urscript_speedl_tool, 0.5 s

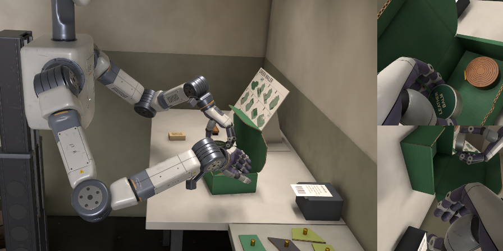R 205 613 1223, 80 58 15, -19 1 98, 29, tips 15 25 124, 21 69 125, 4 69 125, -12 70 121, -28 72 109. L 144 623 1495, 0 100 0, -95 0 32, 51, tips 15 -10 125, 21 -77 126, 4 -77 126, -12 -69 121, -28 -72 109. Base. Camera 745, 2 35 94, 100 -5 0

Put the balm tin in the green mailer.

speedl(in_tool([0.000, 0.000, 0.000, 0.00, 0.00, 0.00]), a=5) # right
rq_move(178) # right
set_thumb([0.000, 0.000, 0.000]) # right
set_index([0.000, 0.000, 0.000]) # right
set_middle([0.000, 0.000, 0.000]) # right
set_ring([0.000, 0.000, 0.000]) # right
set_little([0.000, 0.000, 0.000]) # right
speedl(in_tool([0.134, -0.093, 0.023, 0.00, 0.00, 0.00]), a=5) # left
rq_move(157) # left
set_thumb([0.001, -0.002, -0.002]) # left
set_index([0.000, 0.000, 0.000]) # left
set_middle([0.000, 0.000, 0.000]) # left
set_ring([0.000, 0.000, 0.000]) # left
set_little([0.000, 0.000, 0.000]) # left
set_base([0.000, 0.000, 0.000])
